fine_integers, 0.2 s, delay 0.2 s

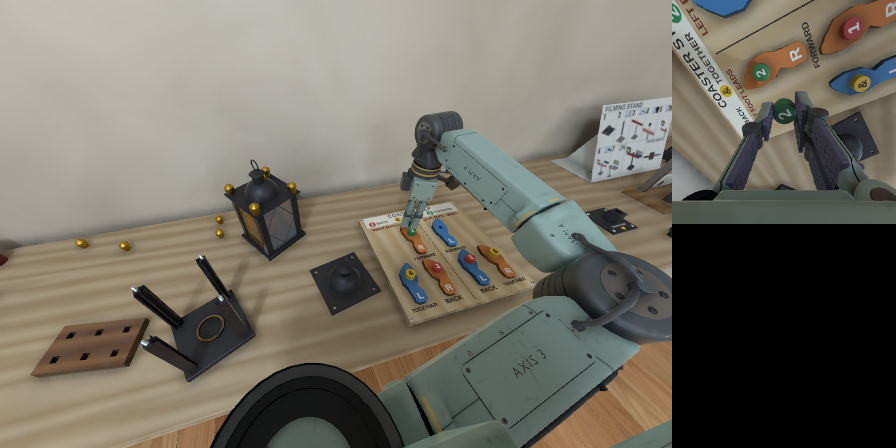R 632 -345 128, 0 1 -100, -91 41 0, 24. Base. Camera 234 -22 571, 68 -19 -71, -27 -96 0
63239,-34513,12836,-17081,26289,158,2367,0,0,0

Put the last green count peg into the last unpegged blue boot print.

64855,-45601,9594,-15771,27101,9,1480,-1,2,0
